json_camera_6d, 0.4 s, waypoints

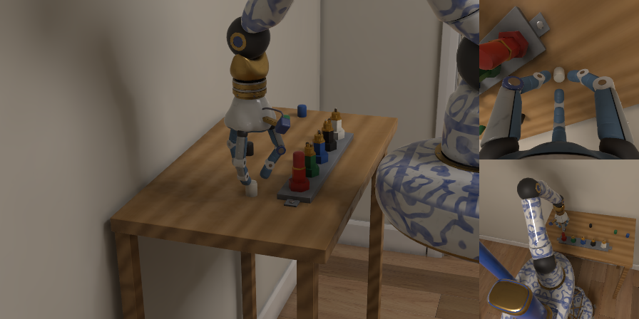R 21 23 1454, 3 92 39, -99 8 -12, 31, tips 0 -24 147, 21 12 147, -20 12 146. Base. Camera 625, -3 -92 -38
{"arm": {"position": [0.021, 0.023, 1.454], "rotation": [0.137, 0.379, -0.915, -0.990, 0.076, -0.116], "gripper": 0.031, "thumb": [0.000, -0.024, 0.147], "index": [0.021, 0.012, 0.147], "middle": [-0.020, 0.012, 0.146]}, "base": [0.000, 0.000, 0.000]}

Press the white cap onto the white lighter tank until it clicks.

{"arm": {"position": [0.021, 0.039, 1.461], "rotation": [0.137, 0.379, -0.915, -0.990, 0.076, -0.116], "gripper": 0.032, "thumb": [0.000, -0.023, 0.146], "index": [0.021, 0.013, 0.147], "middle": [-0.021, 0.012, 0.146]}, "base": [0.000, 0.000, 0.000]}
